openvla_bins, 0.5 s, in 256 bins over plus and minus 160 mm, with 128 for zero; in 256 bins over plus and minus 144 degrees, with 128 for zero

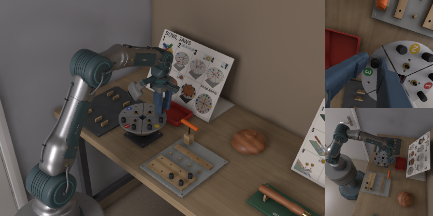R -11 11 1853, -2 82 57, -72 39 -58, 25. Base. Camera 1202, -1 -81 -59

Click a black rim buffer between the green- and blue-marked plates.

128 112 110 128 128 128 71 128 128 128
